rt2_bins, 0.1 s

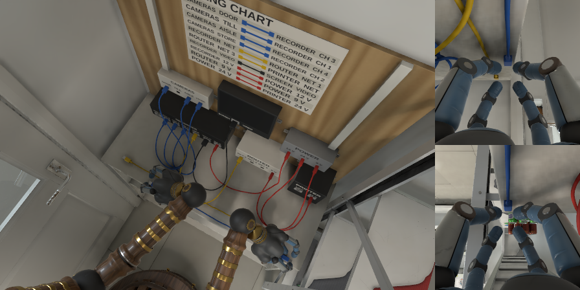R 577 -362 43, -1 -69 -72, 71 -51 48, 34, tips 0 -27 179, 26 0 179, 0 27 179, -27 0 179. L 579 205 43, 0 69 -72, -70 -51 -49, 34, tips 0 26 179, 27 0 179, 0 -27 179, -27 0 179. Base. Camera 409 -166 1264, 33 17 -93, 48 -88 0

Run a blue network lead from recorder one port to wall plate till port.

0 128 128 125 128 128 128 210 128 128 128 128 128 128 128 128 128 128 128 128 128 129 125 128 128 128 210 128 128 128 128 128 128 128 128 128 128 128 128 128 128 128
